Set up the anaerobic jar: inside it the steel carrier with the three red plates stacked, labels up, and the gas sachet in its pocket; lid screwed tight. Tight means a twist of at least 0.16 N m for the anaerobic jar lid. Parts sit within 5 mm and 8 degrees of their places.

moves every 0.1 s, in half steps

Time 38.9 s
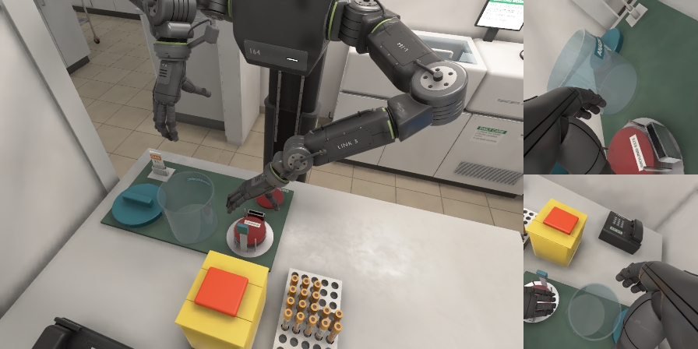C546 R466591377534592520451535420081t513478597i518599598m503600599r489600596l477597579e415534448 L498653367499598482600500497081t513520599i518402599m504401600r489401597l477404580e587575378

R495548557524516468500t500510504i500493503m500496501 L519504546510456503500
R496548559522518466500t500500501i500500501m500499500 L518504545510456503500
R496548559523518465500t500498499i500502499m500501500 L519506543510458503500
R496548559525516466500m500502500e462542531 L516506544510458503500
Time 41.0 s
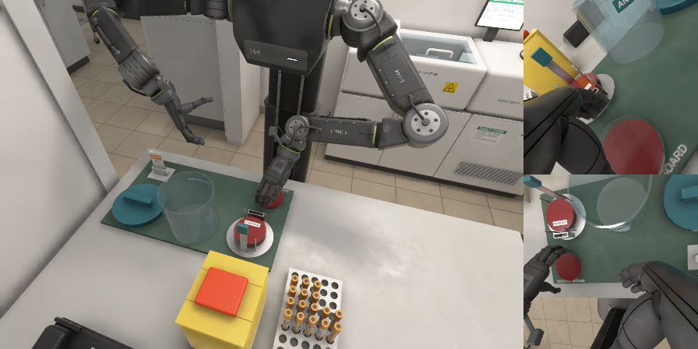C546 R465619411589535529475591466081t513479598i518599598m503600600r489600596l477597579e394562470 L508665393493600505555500584081t513520599i518402599m504401600r489401597l477404580e596604391

R503500503
L502500501
R502500504 L503500500
R502498504
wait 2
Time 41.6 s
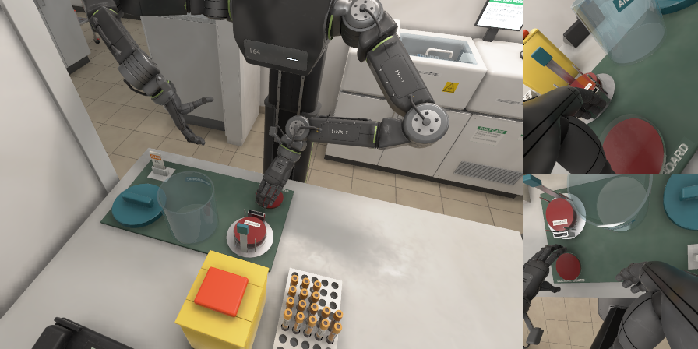C546 R466619411589535529475591466081t513479598i518599598m503600600r489600596l477597579e394562470 L509665393493600505555500584081t513520599i518402599m504401600r489401597l477404580e596604391

hold
L502506501499500502500
L502514501497500503500
L502524501496500502500
L502530501496500502500
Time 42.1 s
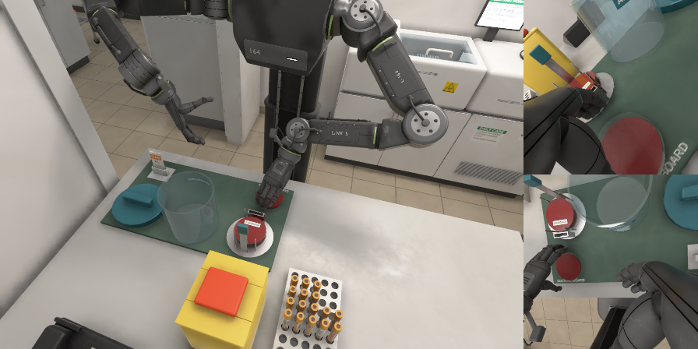C546 R466619411589535529475591466081t513479598i518599598m503600600r489600596l477597579e394562470 L509667393492600504555501584081t513520599i518402599m504401600r489401597l477404580e597605392

L500528503
L500524503
hold
hold
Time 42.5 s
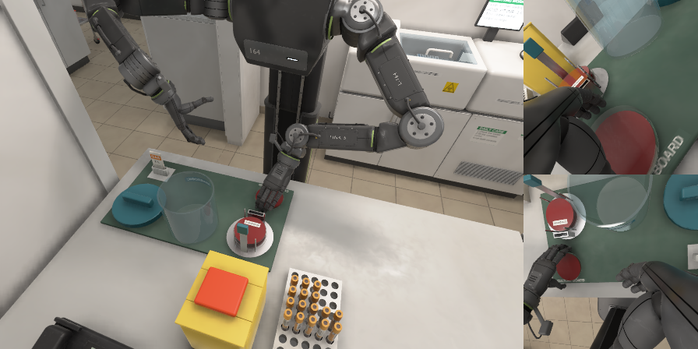C546 R466619411589535529475591466081t513479598i518599598m503600600r489600596l477597579e394562470 L508672393491600503555503583081t513520599i518402599m504401600r489401597l477404580e596607393

L502500501
Lt500497502i500503502m500504502r500503502l500502501
Lt500491505i500509505m500509505r500508505l500507505
Lt500488505i500512506m500513504r500512505l500510507
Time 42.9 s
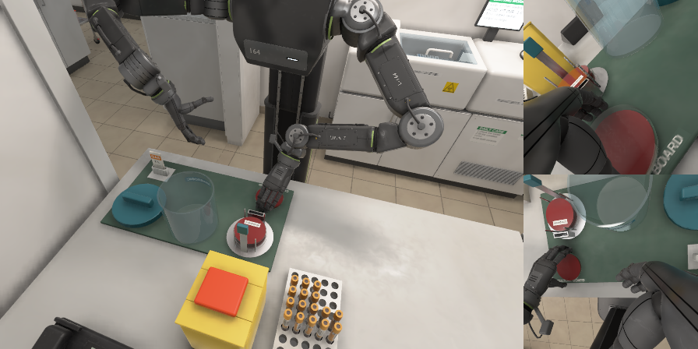C546 R466619411589535529475591466081t513479598i518599598m503600600r489600596l477597579e394562470 L508672393491600503555503583081t513514602i518407602m504407604r490407601l477411585e596607393

Lt500492503i500511504m500506502r500508503
Lt500495502i500504502m500504501r500504501
Lt500498501i500499500r500504500l500502501
Lt500490503i499503501m500504501
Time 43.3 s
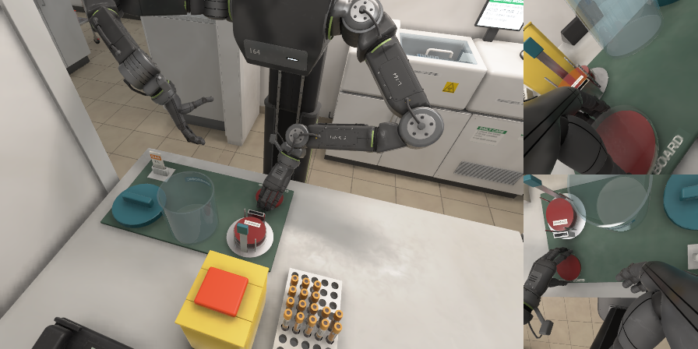C546 R466619411589535529475591466081t513479598i518599598m503600600r489600596l477597579e394562470 L509672393491600502555503583081t513511603i518409604m504412605r490415602l477416588e596607393

L502500501t500483503i499508502m500505500
Lt501481503i499509502m500506500
Lt501481503i499510503m500508500r500502500
Lt500482503r500503501l500501500
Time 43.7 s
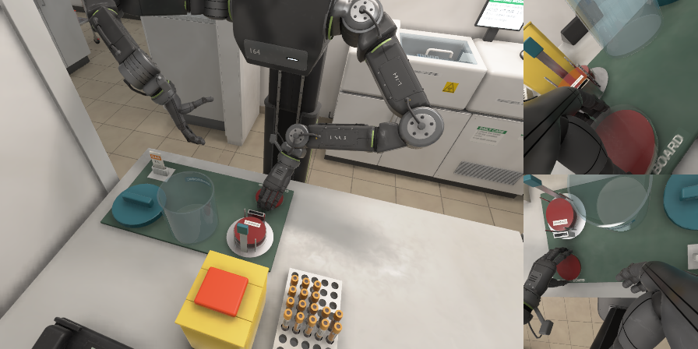C546 R466619411589535529475591466081t513479598i518599598m503600600r489600596l477597579e394562470 L509672393491600503555503583081t513508604i518410604m503413605r489416602l477417588e596607393

Li500511503
hold
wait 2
R502504501503502497500 L502486501
R503510500503504493500 L500470503e500484490
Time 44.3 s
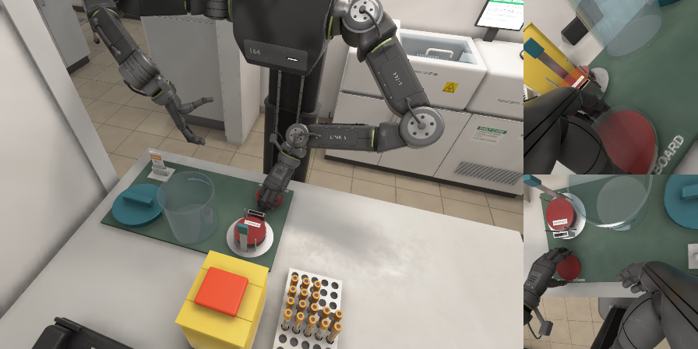C546 R466619411590534529476591467081t513479598i518599598m503600600r489600596l477597579e394562470 L509671393491600502555503583081t513509604i518411604m503413605r489416603l477418588e596607393

R504518495506508487500 L496450502502498507500e506478489
R505524494508510483500 L492438504506498512500e513474490
R505530494509512479500 L485436506510496523500e520478498
R506532492510512478500 L478444508512496533500
